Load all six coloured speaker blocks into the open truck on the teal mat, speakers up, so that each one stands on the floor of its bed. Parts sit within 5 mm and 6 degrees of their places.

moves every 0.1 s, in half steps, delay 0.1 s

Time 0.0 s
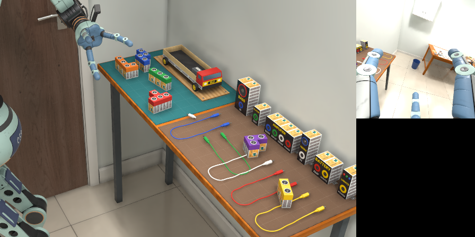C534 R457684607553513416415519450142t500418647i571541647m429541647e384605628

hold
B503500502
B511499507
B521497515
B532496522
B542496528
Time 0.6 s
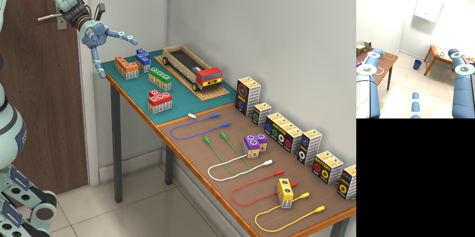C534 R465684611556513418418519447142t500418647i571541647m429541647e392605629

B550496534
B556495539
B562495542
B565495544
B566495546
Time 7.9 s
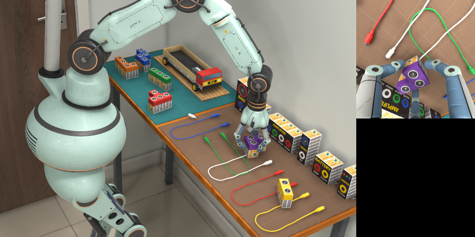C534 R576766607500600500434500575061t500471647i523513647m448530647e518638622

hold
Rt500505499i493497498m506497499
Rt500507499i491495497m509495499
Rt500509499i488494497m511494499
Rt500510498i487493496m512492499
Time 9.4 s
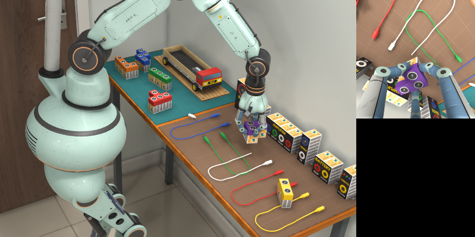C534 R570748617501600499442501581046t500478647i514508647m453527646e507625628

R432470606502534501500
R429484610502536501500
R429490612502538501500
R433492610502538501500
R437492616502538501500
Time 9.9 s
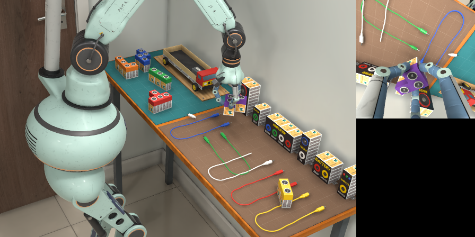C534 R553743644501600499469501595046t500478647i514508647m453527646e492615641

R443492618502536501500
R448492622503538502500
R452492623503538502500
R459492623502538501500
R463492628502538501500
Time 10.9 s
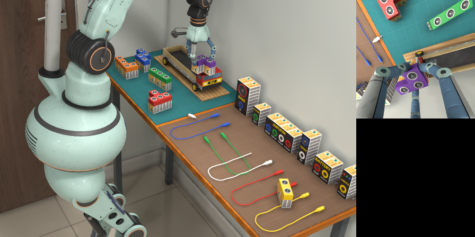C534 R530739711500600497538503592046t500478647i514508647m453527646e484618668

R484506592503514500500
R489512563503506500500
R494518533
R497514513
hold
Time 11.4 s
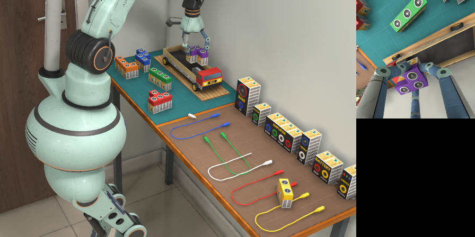C534 R527742729500600497547502589046t500478647i514508647m453527646e485624676

R500502500
hold
hold
hold
R507504495500502500500
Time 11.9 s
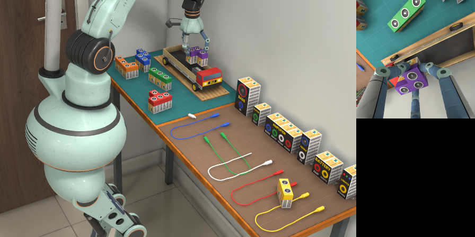C534 R527742729500600498546502589046t500478647i514508647m453527646e485624676

R512506494497504500500
R511506496
R504508498
R501514498
R500520500
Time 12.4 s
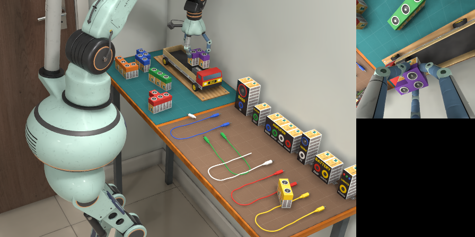C534 R529745728500600497548503588046t500478647i514508647m453527646e487626677

R500524497
R498526496
R498526496
R498526499
R500526500
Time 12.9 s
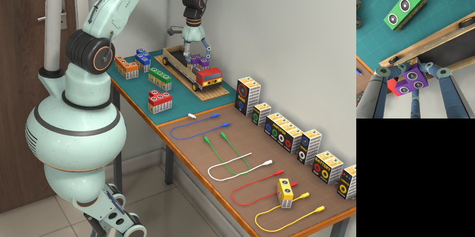C534 R528752727500600497548503588046t500478647i514508647m453527646e489629679

R502522501
R502514501
R500508500
R500504500
hold
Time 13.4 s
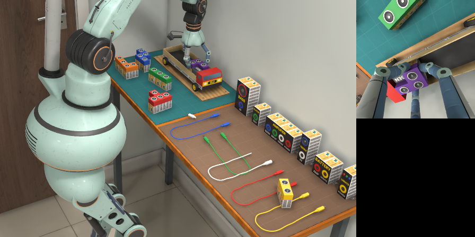C534 R529755727500600497548503588046t500478647i514508647m453527646e490630681

hold
Rt500485499i508505499m490506500
Rt500487498m487508499
Rt500489497i508505499m484509498
Rt500493499i510506500m492505498
Rt500499501i505503501m501499500
Rt500502502m505497501
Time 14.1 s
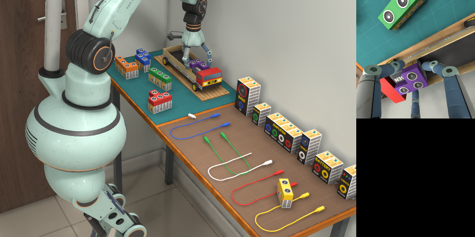C534 R529756727500600497548503588074t500464645i525514646m439535645e490631681

Ri500500501m505497502
hold
hold
Rt500501500m501500500
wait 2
R500476500
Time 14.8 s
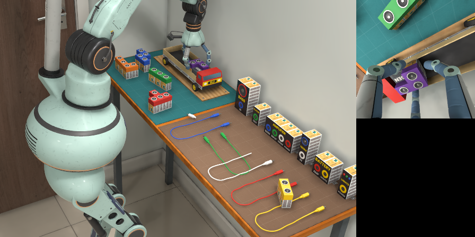C534 R529756727500600497548503588067t500468647i525514647m445532647e490631681

R493452499500502500500
R465446503500514500500
R434456506500530500500
R414472509500548500500
R406490510502562501500
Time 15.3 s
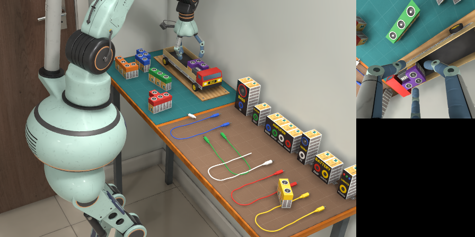C534 R514744729500600497570502571067t500468647i525514647m445532647e481622677

R405500511502570501500
R407504511502570501500
R405506511502570501500
R403506510502572501500
R405508511502572501500
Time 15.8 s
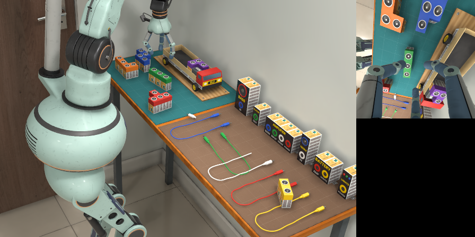C534 R488745732500600498599500513067t500468647i525514647m445532647e470617677

R403510510502572501500
R406514510503570502500
R407518511503568502500
R419526510502556501500
R430534508502542501500
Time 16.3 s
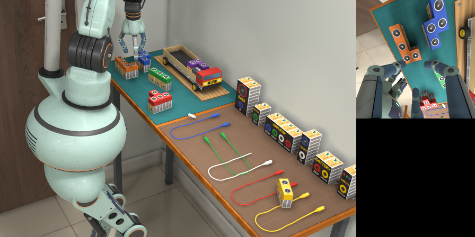C534 R464750735500600499590499455067t500468647i525514647m445532647e460617681

R455536505502524501500
R480530502
R497516500
R500506500500500500500
hold
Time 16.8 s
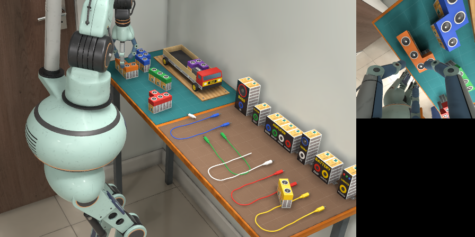C534 R459756735500600500586500449067t500468647i525514647m445532647e458620686

hold
Rt500498500i511506500m508495500
Ri518510502m518489500
Ri518511502m518489500
Ri518511501m516491500
Ri519511499m512493500
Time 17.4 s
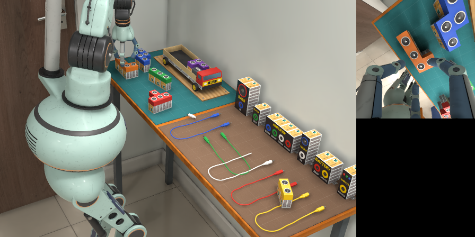C534 R459756735500600500586500449068t500466647i541524649m460522647e458620686

Ri517509498
hold
hold
hold
R502506497500502500500m501500500
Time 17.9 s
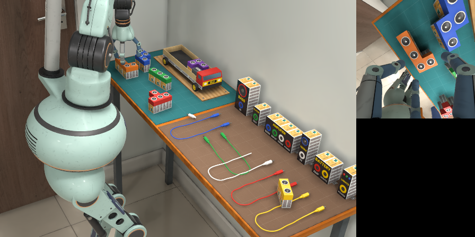C534 R459756735500600500586500449075t500466647i559534647m470517647e458620686

R503512492
R503518492
R502524494500502500500
R502530497
R501532498
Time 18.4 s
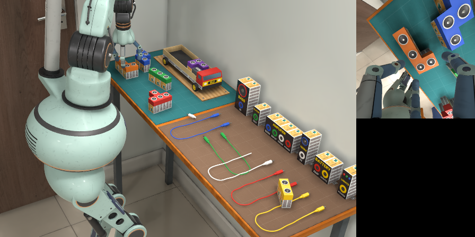C534 R460760734500600500585500448075t500466647i560534647m471517647e459623689

R500528500
R500522500
hold
hold
R500500500
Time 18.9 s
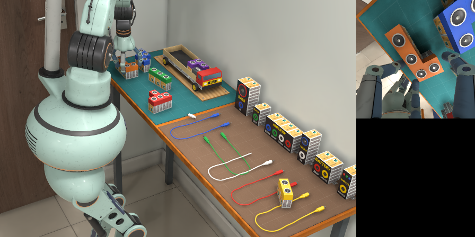C534 R460766734500600500585500448075t500466647i560534647m471517647e460625692

hold
Rt500510500i492496500m508495500
Rt500513500i490495500m510494500
Ri490495500m510494500
Ri493496500
Ri495497500
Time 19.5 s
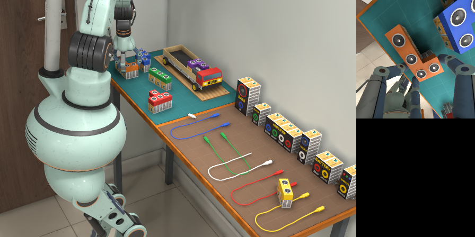C534 R460766734500600500585500448052t500478647i550529647m481511647e460626692

Rt500502500i493495499
Rt500503499i491494498m502499499
Ri490493499m503499499
Rt500504499i488492499m505499499
Rt500505498i487491499m506500498
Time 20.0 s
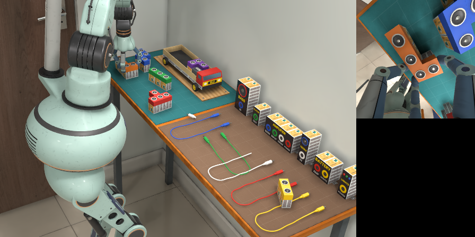C534 R460766734500600500585500448050t500478647i548528646m481510647e460626692

Rt500506498i486490500m507500498
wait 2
R500474500
R503446500500494500500
R517428501500476500500
R534426502498454499500
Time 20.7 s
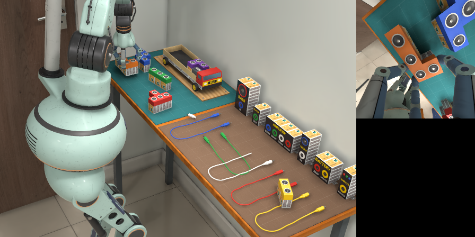C534 R461758734500600500588500452050t500479647i549528646m481510647e460620685

R543438503498440499500
R549454506500430497500
R552470505500428497500
R556474506500428497500
R558480505498428499500
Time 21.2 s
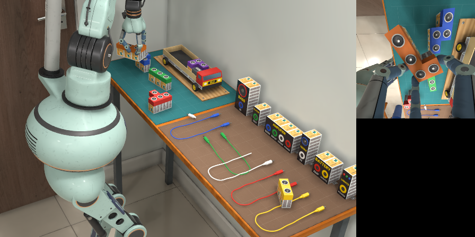C534 R475744735501600500599499516050t500479647i549528646m481510647e463615677

R561484507498426499500
R562488505498426496500
R559490506498428496500
R561490507500426497500
R559492506500428497500
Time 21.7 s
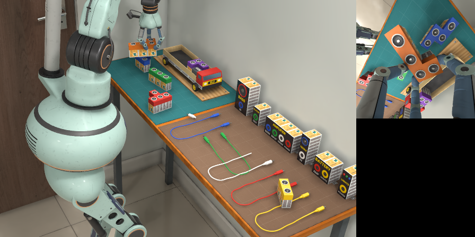C534 R490741737501600500571499570050t500479647i549528646m481510647e469617677

R562492505497426498500
R561492507497428498500
R562492505500426497500
R560492504500428497500
R560492504497426498500
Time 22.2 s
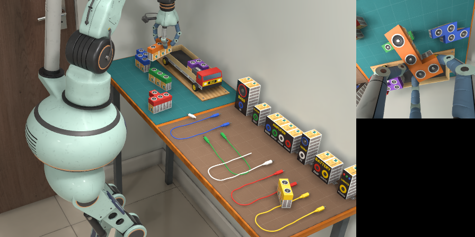C534 R507739738502600500510500600050t500479647i549528646m481510647e476620678

R559492506497428498500
R561492507498428496500
R561494507498426496500
R562494505497426498500
R562494505497430498500
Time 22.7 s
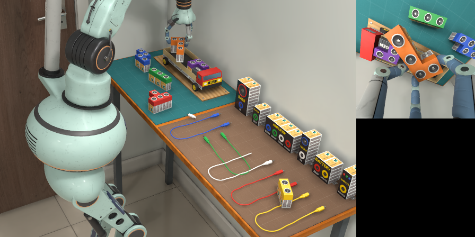C534 R523737740503600500444502583050t500479647i549528646m481510647e483625679

R566498506498438499500
R569502506498448499500
R555510505500468497500
R533516503500486497500
R513512503
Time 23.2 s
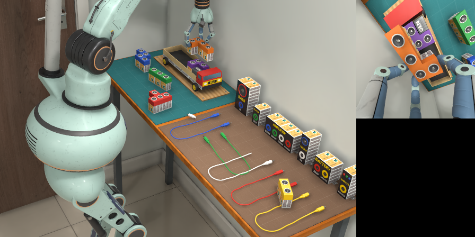C534 R540739741503600500413503549050t500479647i549528646m481510647e490632682

R504506501
R500502500
hold
hold
R499506502499502502500
R498512503496504502500
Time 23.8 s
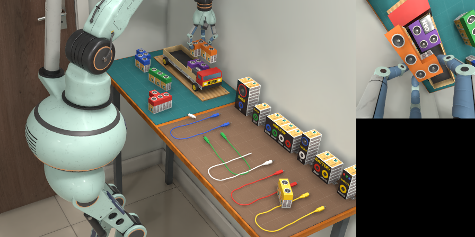C534 R541739741503600500413503549050t500479647i549528646m481510647e490633683

R498518503496504502500
R499522502
R500528500
R500532500
R498526499
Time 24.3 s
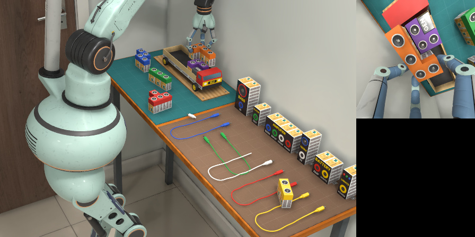C534 R540747742502600498414503551050t500479647i549528646m481510647e492637685

R497520495
R497522495
R500526497
R500526500
R502520501
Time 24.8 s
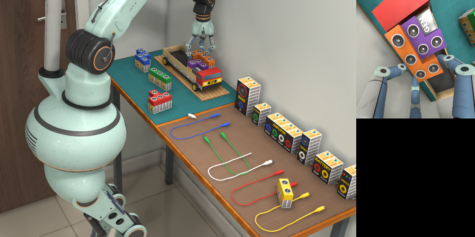C534 R540753741502600498414503551050t500479647i549528646m481510647e493639686

R500514500
R500510500
hold
hold
hold
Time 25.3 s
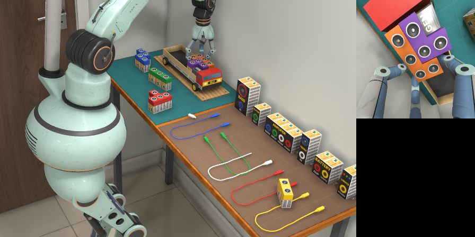C534 R540755741502600498414503551050t500479647i549528646m482510647e494640687

Rt500485500i511506500m490506500
Rt500488498i514508498m491505499
Rt500489497i517510497m492504498
Rt500493499i509505498m493504499
Rt500499501i499500501m497502501
Rt500501502i494497502m499501501
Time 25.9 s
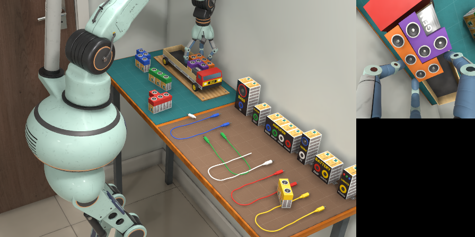C534 R540755741502600498414503551077t500465645i564536645m472515645e494640687

Rt500503501i493497502m501500501
hold
Rt500501500
hold
hold
R500478500
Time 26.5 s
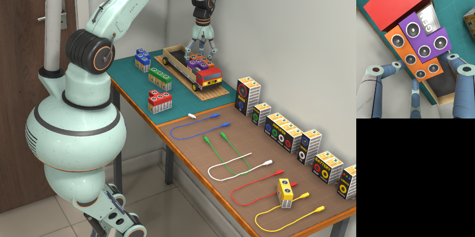C534 R540755741502600498414503551071t500468646i557533647m472516646e494640687

R494456501500498500500
R471448511500494500500
R443452521499490502500
R416472533500480503500
R398490539500470503500
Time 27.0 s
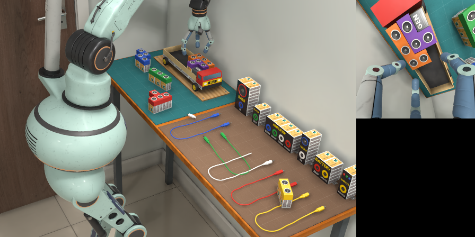C534 R531744744502600498411503546071t500468646i557533647m472516646e486632686

R391500541500466503500
R391506541502466501500
R393508543502466501500
R391510541500466503500
R393518543500466503500
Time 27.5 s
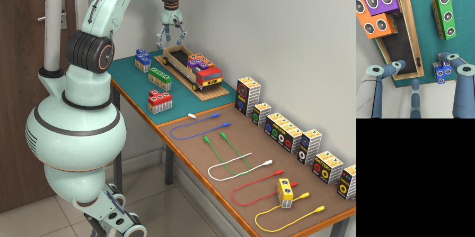C534 R498746757501600499401501512071t500468646i557533647m472516646e473630691

R399522540502468501500
R416530533502476501500
R439534523500486503500
R466532514
R486528504502498501500
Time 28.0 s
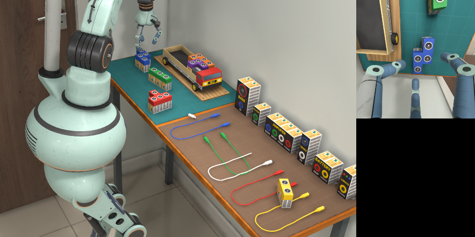C534 R479753765500600499400500493071t500468646i557533647m472516646e466634699

R497516500
hold
hold
Rt500497500i498499500m490506500
Rm483510502
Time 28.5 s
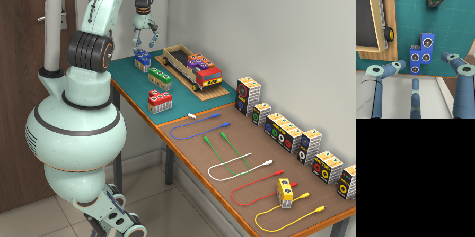C534 R478755765500600500400500493072t500467646i557533647m471516647e466635699

Rm483510501
Rm484510500
Rm489506499
Rm493504499
hold
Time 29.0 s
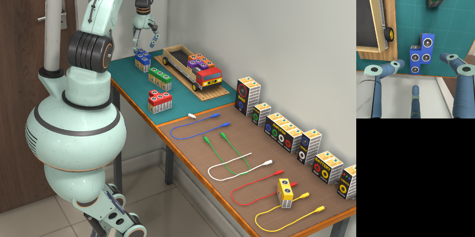C534 R478755765500600500400500493089t500465646i555532647m449529647e466635699

hold
hold
R501506498
R501514498500502500500
R502522497
R502526497500502500500
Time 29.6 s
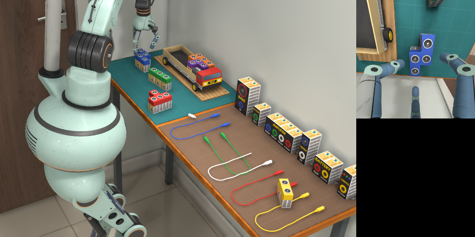C534 R478758764500600500400500494090t500465646i555532647m449530647e466636700

R501532498
R500534500
R500528500
R500520500
R500512500
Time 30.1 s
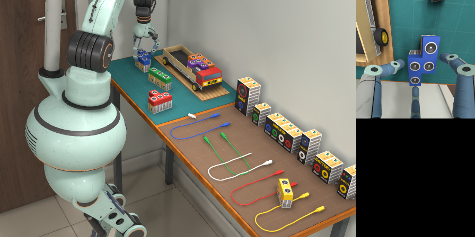C534 R479766764500600500400500494090t500465646i555532647m449530647e467641703

hold
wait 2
Rt500512500i489493500m511494500
hold
Rt500511500i490494500
hold
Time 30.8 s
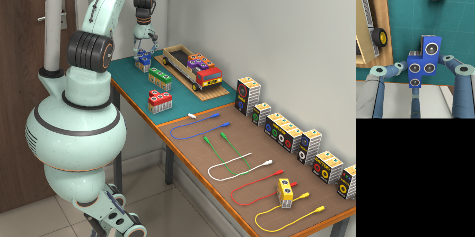C534 R479766764500600500400500494070t500475647i547527647m458525647e467641703

Rt500505500i494496500
Rt500506499i491494499m504497499
Rt500507499i489492499m505496499
Rt500508498i487491498m507495498
Rt500509497i486489498m508494498
Rt500509496i485488498
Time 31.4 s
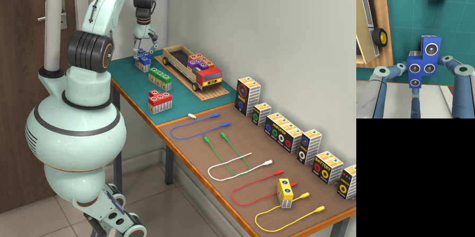C534 R479766764500600500400500494067t500476648i545527646m458524646e467641703

hold
hold
R501476498
R508448496
R536432487500502500500
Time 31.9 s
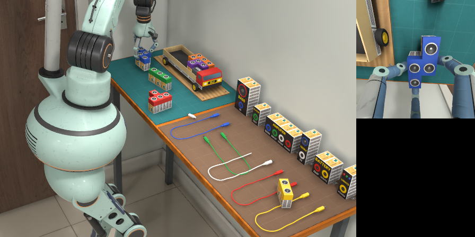C534 R479761764500600500400500494067t500476647i545526646m459523646e467638701

R567430476501504498500
R593432469501504498500
R604440465500504497500
R611446463500506497500
R611450463501506496500
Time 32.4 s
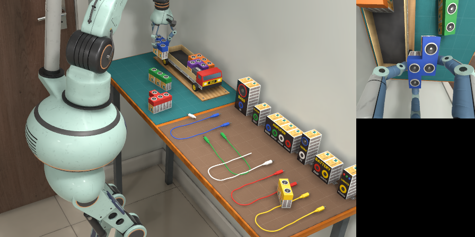C534 R504743756501600501400501498067t500476647i545526646m459523646e475629689

R601460465
R585472470500502497500
R558492482
R533508490
R514510496
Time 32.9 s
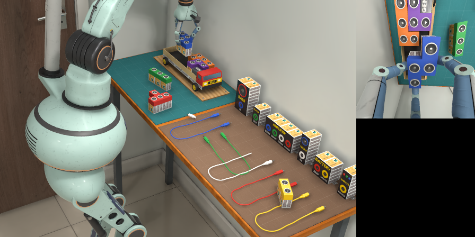C534 R524739749503600502400503500067t500476647i545526646m459523646e483629684

R503504500
hold
R499502502500502500500
hold
R500500500
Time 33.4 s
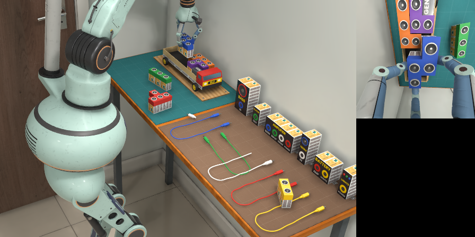C534 R524739749503600502400503501067t500476647i545526646m459523646e483629685

hold
R498506496498502499500
R497514495
R497520498499502502500
R500524500
R502528501500500500500
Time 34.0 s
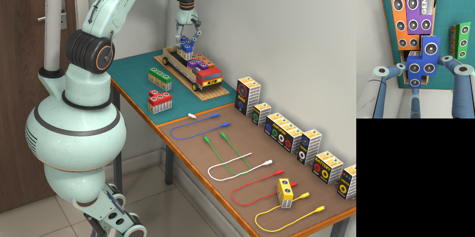C534 R523743748503600500400503503067t500476647i545526646m459523646e484631686

R502530501
R503526500
R505522497
R504522498
R501526498
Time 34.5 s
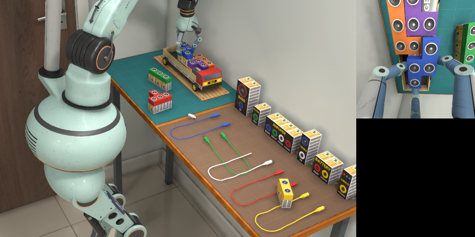C534 R524751748503600501400503502067t500476647i545526646m459523646e485634688

R500526500
R500520500
R500514500
R500510500
hold
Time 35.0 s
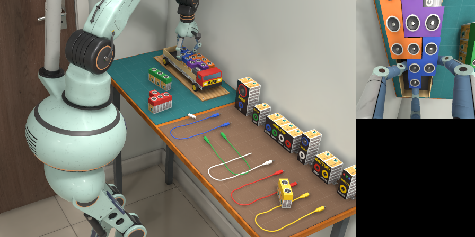C534 R524755748503600501400503503067t500476647i545526646m459523646e486636690

hold
hold
Rt500488500i513507500m490506500
Rt500485499i517510498m484509499
Rt500486498i518511497m482511498
Rt500494499i509506498m493504500
